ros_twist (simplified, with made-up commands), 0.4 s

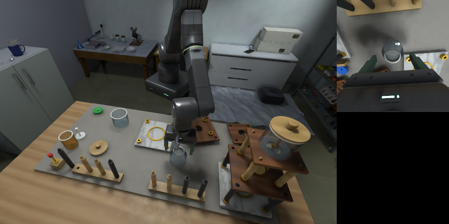R 499 354 102, 0 0 -100, 39 -92 0, 94. Base. Camera 837 521 655, -62 -41 -67, -57 82 2

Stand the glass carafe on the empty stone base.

twist: {linear: {x: -0.002, y: 0.001, z: -0.015}, angular: {x: 0.00, y: 0.00, z: 0.00}}
gripper: {position: 0.094}
cmd_vel: {linear: {x: 0.000, y: 0.000}, angular: {z: 0.000}}
